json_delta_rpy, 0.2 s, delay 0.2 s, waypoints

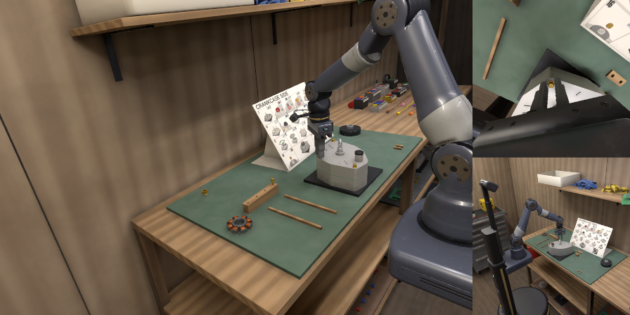R 496 -136 124, 0 0 -100, 76 -65 0, 17. Base. Camera -8 766 581, 66 -64 -40, -73 -67 -13

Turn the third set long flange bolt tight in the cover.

{"arm": {"position": {"x": -0.5, "y": -0.7, "z": -0.6}, "rotation": {"roll": 0.1, "pitch": 0.1, "yaw": 54.0}}, "base": {"forward": 0.0, "left": 0.7, "turn_left": 0.0}}
